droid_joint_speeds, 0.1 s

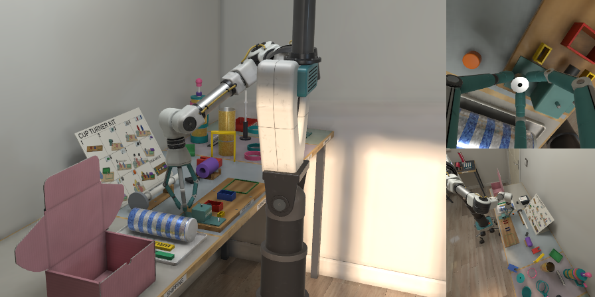R joints 81 66 -114 117 77 -66 -121, 415 -337 52, -13 1 -99, -99 9 13, 21, tips 0 -17 199, 12 7 199, -16 9 199. Torso joints 477. Base. Camera -334 1516 869, 30 -91 -30, -95 -32 0

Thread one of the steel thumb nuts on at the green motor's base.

[-0.01, 0.00, 0.00, -0.01, 0.00, 0.01, -0.01, 0.97, 0.000, 0.000, 0.000, 0.000, 0.000, 0.000, 0.000, 0.000, 0.000, 0.000, 0.000, 0.000, 0.00]
